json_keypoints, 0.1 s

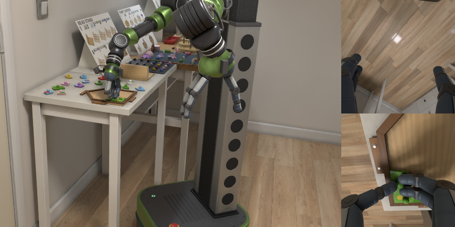R 393 -57 17, 2 5 -100, -60 -80 -5, 2, tips 0 -10 129, 12 9 130, -12 9 130. L 341 703 241, 0 0 -100, -100 0 0, 126, tips 0 75 145, 12 -74 147, -12 -74 147. Base. Camera 831 1563 589, -38 -86 -35, -92 38 6
{"right": {"points": [391.4, -63.3, 137.2, 399.8, -48.2, 18.0, 386.7, -65.8, 16.8], "thumb": [0.0, -10.1, 129.0], "index": [11.5, 9.0, 130.5], "middle": [-11.5, 8.8, 130.5]}, "left": {"points": [341.2, 703.5, 361.2, 267.9, 703.2, 241.3, 414.0, 703.2, 241.0], "thumb": [0.0, 75.2, 145.4], "index": [11.5, -74.1, 146.5], "middle": [-11.5, -74.1, 146.5]}, "base": [0.0, 0.0, 0.000]}

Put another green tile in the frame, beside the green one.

{"right": {"points": [391.3, -63.4, 135.2, 400.4, -47.4, 16.0, 386.1, -66.6, 14.7], "thumb": [0.0, -11.5, 128.9], "index": [11.5, 10.6, 130.5], "middle": [-11.5, 10.4, 130.6]}, "left": {"points": [341.3, 703.3, 361.1, 268.1, 703.2, 241.1, 414.2, 703.2, 241.0]}, "base": [0.1, -0.2, 0.001]}
